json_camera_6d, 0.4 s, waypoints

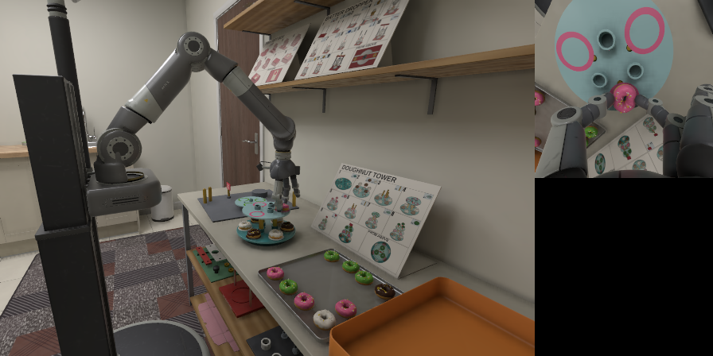R 56 99 1070, -1 97 24, 37 -22 90, 34, tips 0 -28 175, 30 119 162, 0 29 178, -30 118 163. Base. Camera 1246, 0 -97 -24
{"arm": {"position": [0.056, 0.099, 1.070], "rotation": [-0.931, -0.094, 0.353, 0.366, -0.219, 0.905], "gripper": 0.034, "thumb": [0.000, -0.028, 0.175], "index": [0.030, 0.119, 0.162], "middle": [0.000, 0.029, 0.178], "ring": [-0.030, 0.118, 0.163]}, "base": [0.000, 0.000, 0.000]}

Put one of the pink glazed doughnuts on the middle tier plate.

{"arm": {"position": [0.056, 0.098, 1.070], "rotation": [-0.929, -0.093, 0.359, 0.370, -0.219, 0.903], "gripper": 0.037, "thumb": [0.000, -0.031, 0.176], "index": [0.030, 0.124, 0.158], "middle": [0.000, 0.031, 0.179], "ring": [-0.030, 0.123, 0.159]}, "base": [0.000, 0.000, 0.000]}
